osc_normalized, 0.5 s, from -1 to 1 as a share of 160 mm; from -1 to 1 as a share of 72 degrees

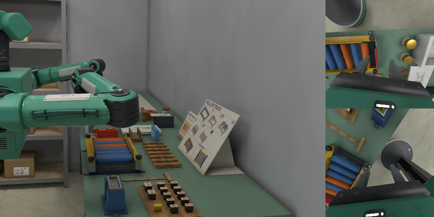R 354 -15 217, 0 0 -100, -73 -68 0, 60. L 431 492 217, 1 0 -100, 22 98 0, 60. Base. Camera 310 -1538 600, 22 96 -19, 98 -22 3

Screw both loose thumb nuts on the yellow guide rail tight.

done
